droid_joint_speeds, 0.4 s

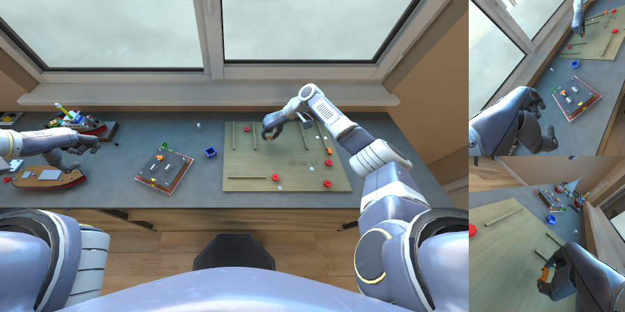R joints 30 66 -73 45 100 -79 -86, 574 -158 50, 0 2 -100, -6 100 2, 13, tips 15 27 124, 15 65 125, 6 44 65, -10 41 58, -21 41 52. L joints 102 64 -59 106 92 -94 -31, 344 420 232, 0 -1 -100, -88 48 0, 21, tips 17 -22 107, 17 -72 108, 6 -43 74, -10 -40 66, -21 -39 60. Torso joints 564. Base. Head 0 57. Camera 103 1 631, 54 0 -84, 0 -100 0

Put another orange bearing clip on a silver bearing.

[0.05, 0.15, 0.10, 0.18, 0.00, -0.16, 0.22, 1.00, 0.000, 0.000, 0.000, 0.000, 0.000, 0.000, 0.000, 0.001, -0.004, 0.000, 0.000, 0.000, -0.001, 0.002, -0.002, 0.00, 0.00, 0.00, 0.00, 0.00, 0.00, 0.00, 0.78, 0.000, 0.000, 0.000, 0.000, 0.000, 0.000, 0.000, 0.000, 0.000, 0.000, 0.000, 0.000, 0.000, 0.000, 0.000, 0.000, 0.000, 0.000, 0.000, 0.00, 0.00]
